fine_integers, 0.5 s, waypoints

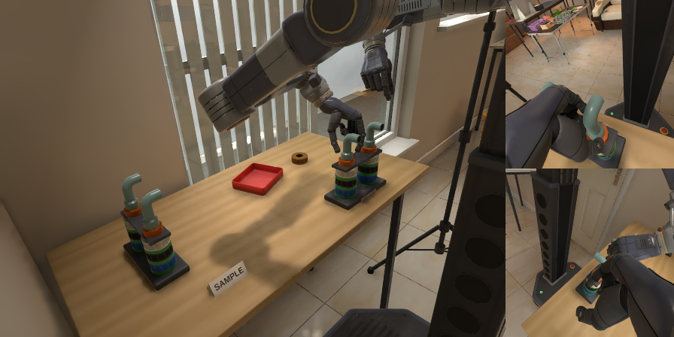R 267 -273 248, -34 -12 -93, -34 94 0, 22, tips 15 21 125, 15 72 126, 7 43 74, -9 40 66, -21 39 59. L 247 -42 162, -25 26 -93, 71 70 0, 22, tips 16 -21 124, 15 -73 126, 7 -43 73, -10 -40 63, -21 -39 59. Base. Camera -208 634 534, 70 -54 -46, -65 -76 -9
26738,-27335,24818,4782,-27335,884,2161,1479,2126,12458,1502,7240,12574,651,4334,7414,-941,4037,6589,-2098,3930,5939,24661,-4190,16156,-10756,-25778,-1996,2218,1554,-2102,12439,1526,-7290,12592,660,-4350,7336,-985,-4004,6329,-2112,-3895,5855,0,0,0

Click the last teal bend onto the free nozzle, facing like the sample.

26742,-27339,24808,4780,-27334,896,2169,1464,2138,12458,1496,7283,12580,643,4388,7273,-945,4005,6560,-2113,3951,5904,25156,-4672,18093,-10869,-25751,-2005,2251,1560,-2119,12436,1520,-7285,12592,659,-4358,7360,-979,-3997,6618,-2084,-3884,5955,-4,-11,-3
